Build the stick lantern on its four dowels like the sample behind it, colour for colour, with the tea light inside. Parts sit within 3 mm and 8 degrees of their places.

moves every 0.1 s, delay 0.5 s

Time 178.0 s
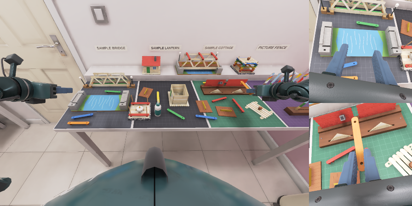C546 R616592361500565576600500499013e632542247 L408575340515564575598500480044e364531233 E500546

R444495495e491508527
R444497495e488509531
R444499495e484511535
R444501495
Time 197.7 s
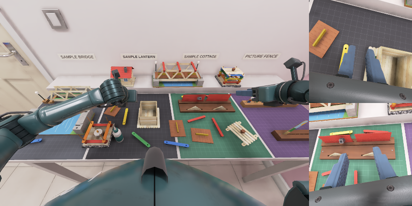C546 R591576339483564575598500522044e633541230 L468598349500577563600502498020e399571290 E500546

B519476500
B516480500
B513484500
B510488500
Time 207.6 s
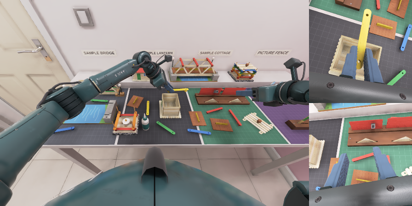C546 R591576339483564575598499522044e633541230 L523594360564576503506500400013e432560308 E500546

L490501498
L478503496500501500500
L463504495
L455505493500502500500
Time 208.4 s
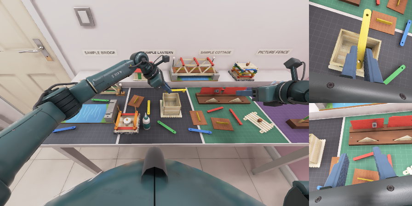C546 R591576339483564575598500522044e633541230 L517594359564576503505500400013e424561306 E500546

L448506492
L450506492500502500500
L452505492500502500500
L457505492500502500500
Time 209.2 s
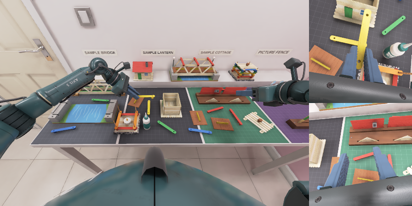C546 R591576339483564575598500522044e633541230 L475599352565576500500500400013e394564290 E500546

hold
hold
L496503493
L491505487499500500500
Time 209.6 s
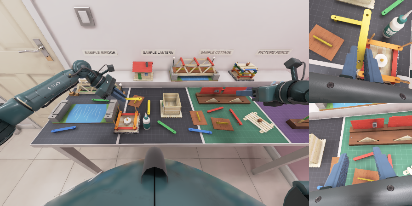C546 R591576339483564575598500522044e633541230 L462600350565576498498500400013e389563285 E500546

L490505486
L493505489
L497506493
L498506497
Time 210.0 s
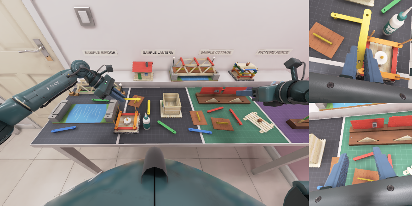C546 R591576339483564575598500522044e633541230 L461601349564576498498500400013e388563285 E500546

L499505500
L500505500
hold
hold
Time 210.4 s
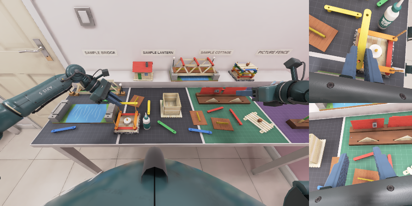C546 R591576339483564575598500522044e633541230 L458603344565576498498499400013e385564280 E500546

hold
hold
L500510501
L500519501
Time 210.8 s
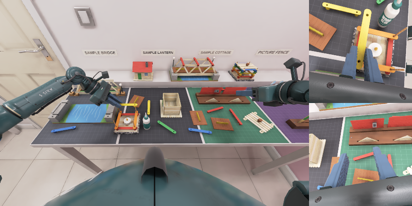C546 R591576339483564575598500522044e633541230 L458605344565576497498499400013e385564280 E500546

L500525500
L499524500
L499518500
L500511500
L500505500
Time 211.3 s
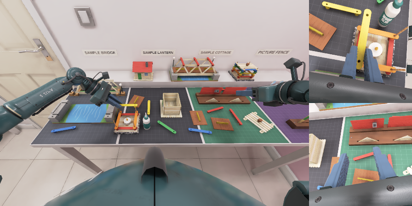C546 R591576339483564575598500522044e633541230 L458607344565576497498499400013e385566280 E500546

L500502500500500500510
L500501500500500500507
hold
hold
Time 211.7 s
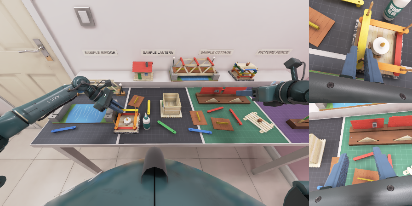C546 R591576339483564575598500522044e633541230 L458616344565576498498499400013e386568279 E500546

hold
hold
R489500502499501500500 L497489500
R476500505498501500500 L493478500
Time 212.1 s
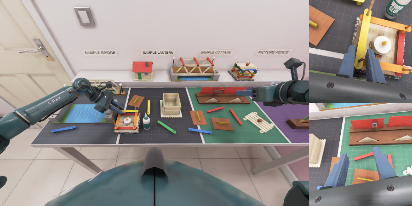C546 R591576339483564575598500522044e633541230 L458617344565576498498499400020e386569279 E500546

R461500509497502499500 L489469500
R453501510497502499500 L487467499500499500524
R446501511496502499500 L486470499500494499500
R446500511496503499500e483475561 L485479499500489498500
R445500511496503500500 L483486499500485498500
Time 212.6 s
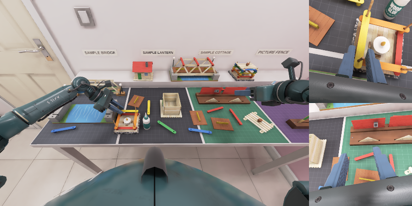C546 R586576340484565574598500521044e633539235 L456612344565576498498499400020e385567279 E500546

R446500511496503500500 L482488499500483498500
R445501511495503500500 L481488498501482497500
R445501511496503499500 L481489498501483497500
R445504511496503499500e453486551 L481489498501483498500
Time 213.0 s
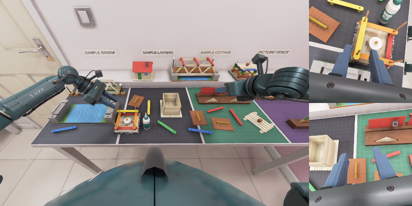C546 R565577344488569571598499518044e629530258 L451600344565576503506499400041e380562275 E500546

R445509511496503500500 L481488499501482498500
R447515510495503500500 L480488499501482498500
R449520509495502500500 L480489498501482498500
R453525509496502500500e450510529 L480488498501483498500
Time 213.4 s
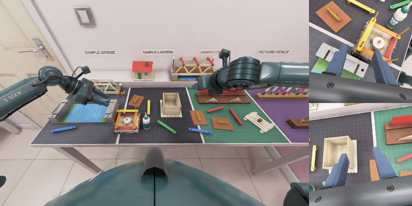C546 R542577349492574567599499513044e615522282 L443595343565573520531499405044e373557265 E500546

R456531509496503500500e452512524 L480488498501483498500
R459535508496503500500 L479489498502482498500
R462538508496502500500 L479489498502482498500
R465537507496502500500 L479488498502482499500
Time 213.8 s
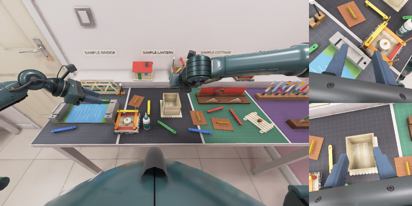C546 R520583353495578562600499509044e594522300 L435591343559571538555499416044e368551255 E500546

R468535506497502500500 L479489498502482499500
R475527505498501500500 L479489497502483499500
R484518503498501500500 L479488497502483498500
R493508502 L479487497502482498500
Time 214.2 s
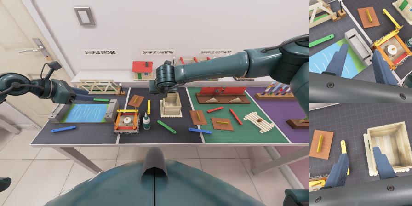C546 R502597357498582557600499505044e574529309 L426586342549569554575499433044e365543245 E500546

L480488497502482499500
L481490497502484499500
L483491498501486499500
R500500500 L489495499501492500500
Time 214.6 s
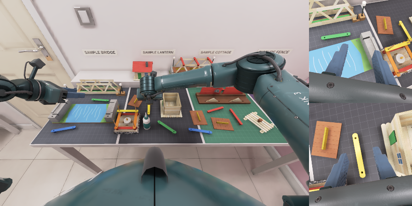C546 R491609359500585553600499502044e561538311 L417581341534567566589500455044e364536238 E500546

hold
L500501500500500500500
hold
hold
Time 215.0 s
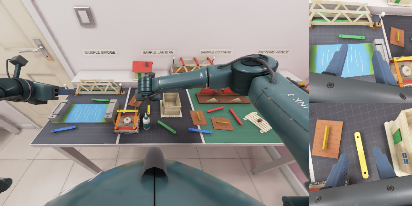C546 R491610359499585553600499502044e560538311 L409576340518565574597499477044e364531233 E500546

hold
R500506508500500500480
R499513516
R498519522 L500500500
R497521524500499500500
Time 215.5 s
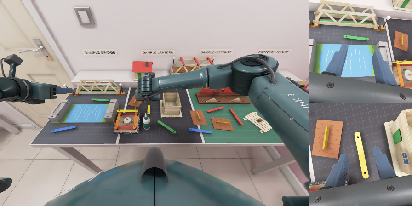C546 R491610359499585553600499502044e560538311 L408576340516564575598500479044e364531232 E500546

R498522520
R499522514
R500518508
R500513503
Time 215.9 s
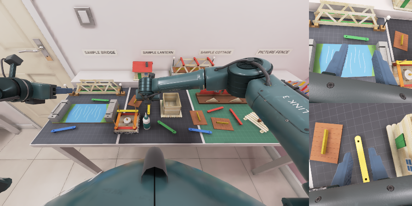C546 R490614365499585553600499502024e557542311 L408576340516564575598500479044e364531232 E500546

R500507500
hold
hold
R500500500500500501484
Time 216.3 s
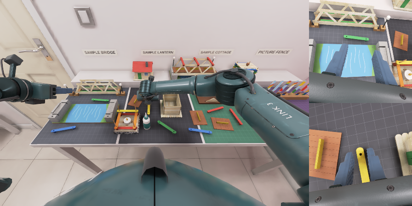C546 R489623371499585553600500503024e553548310 L408576340516564575598500479044e364531232 E500546

R500500501
R500501501500500500500
hold
hold
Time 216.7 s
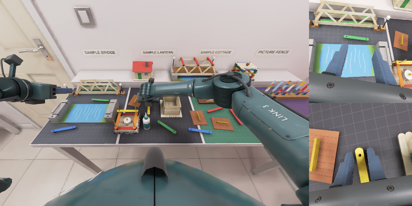C546 R489625371499585553600500503024e552550310 L408576340516564575598500479044e364531232 E500546

R500501499500500500494
hold
hold
hold
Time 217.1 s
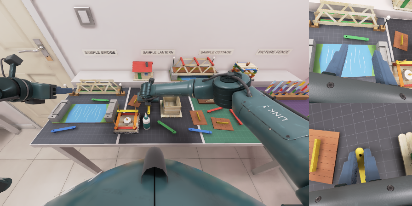C546 R489625372498585553600500503013e552550310 L408576340516564575598500479044e364531232 E500546

R500490500e502490501
R499479498500499500500
R496471495500494500500
R492472490500488500500
R489472488500484500500
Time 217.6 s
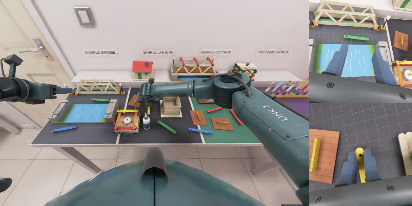C546 R489625371498585553600500503013e552550310 L408576340516564575598500479044e364531232 E500546

R489473486500482500500
R488472485500481500500
R488472485500482500500
R488473484500482500500
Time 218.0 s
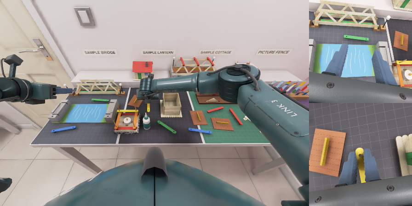C546 R488615369494585553599500512013e556542311 L408576340516564575598500479044e364531232 E500546

R487474483500482500500
R487477482500482500500e508484498
R486481480499482500500
R485485479499482500500
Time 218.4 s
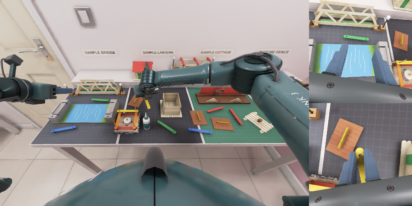C546 R483603363480584550593500537013e562535311 L408576340516564575598500479044e364531232 E500546

R484489477500482500500
R483493475500482500500
R482496472500482500500
R481500471500481500500
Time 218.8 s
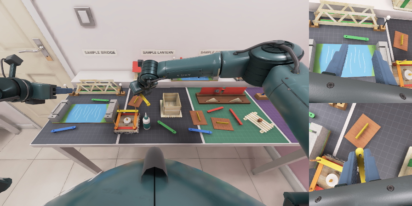C546 R477593355468584543580500560013e566529310 L408576340516564575598500479044e364531232 E500546

R481503471500481500500
R482505471499482500500
R482506472499483500500
R483509472500482501500
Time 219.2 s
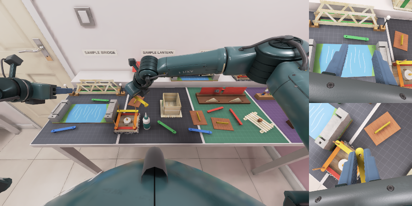C546 R470590344458584533561500579013e566528310 L408576340516564575598500479044e364531232 E500546

R483511472500482501500
R484513472500482500500
R484513473500482499500
R487512478500485500500e488508501
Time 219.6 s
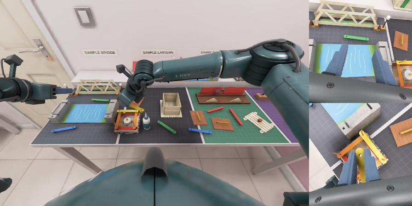C546 R463591332451585520538500593013e564531311 L408576340516564575598500479044e364531232 E500546

R490509484500489500500
R495505491500494500500
hold
hold
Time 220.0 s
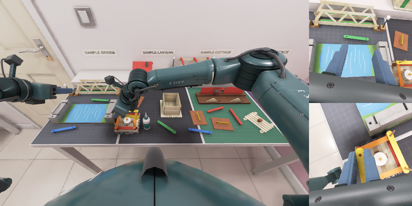C546 R456596320447584507512500599013e559536311 L408576340516564575598500479044e364531232 E500546

hold
R502499499500499500500
R503499498500498500500
R503499498
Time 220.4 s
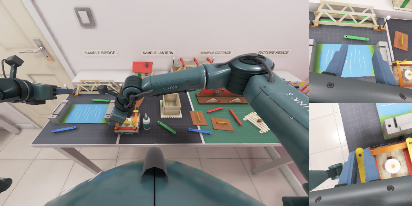C546 R453599316446584501501500600013e557538311 L408576340516564575598500479044e364531232 E500546

hold
hold
hold
R497502508
R494504515500499500500
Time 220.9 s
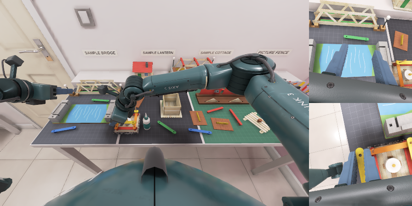C546 R454599315446584500500500600013e558538311 L408576340516564575598500479044e364531232 E500546

R494506516
R495506512
R497505507
R499505503
R500505501
